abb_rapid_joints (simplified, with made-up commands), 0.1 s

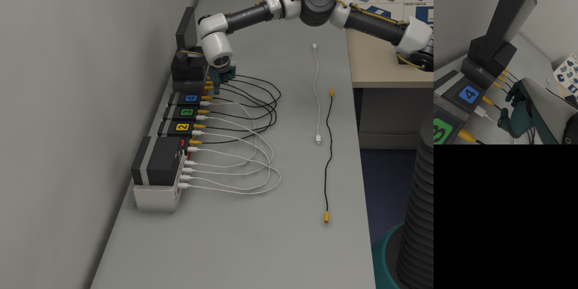R joints -21 117 48 -85 94 -67, 344 -714 926, 2 -3 -100, -84 -54 0, 7, tips 18 31 106, 18 62 108, 7 44 74, -10 40 66, -21 39 60. Torso joints 193. Base. Camera 1413 204 1815, -59 -52 -62, -61 79 -8
MoveAbsJ [-21.0,116.6,48.4,-85.4,93.5,-67.3], v10, fine, tool0;
g_MoveTo 6.6;
Set_thumb [17.6,31.4,106.1];
Set_index [17.8,62.4,107.6];
Set_middle [6.6,43.5,74.0];
Set_ring [-9.8,40.0,65.9];
Set_little [-21.3,38.9,59.5];
Set_torso [192.8];
Set_base [0.0,0.0,0.0];

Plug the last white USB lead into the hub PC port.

MoveAbsJ [-20.1,116.3,49.0,-86.1,93.9,-67.1], v40, fine, tool0;
g_MoveTo 6.7;
Set_thumb [17.6,31.6,106.1];
Set_index [17.7,62.0,107.5];
Set_middle [6.5,43.7,73.4];
Set_ring [-9.8,40.0,66.2];
Set_little [-20.7,38.6,59.5];
Set_base [0.1,-0.1,0.0];
